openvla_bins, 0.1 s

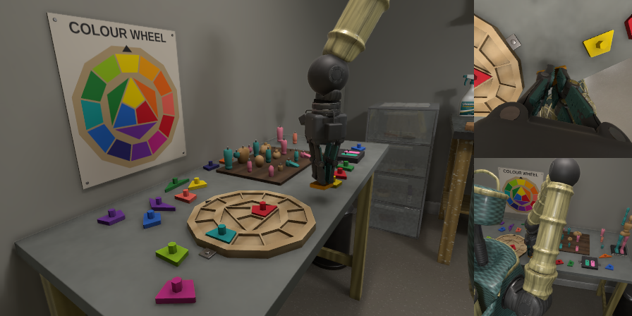R 209 39 676, 4 96 28, 99 -8 14, 8. Base. Camera 297, -4 -96 -27

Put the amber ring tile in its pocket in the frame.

113 124 126 128 132 129 0 128 128 128
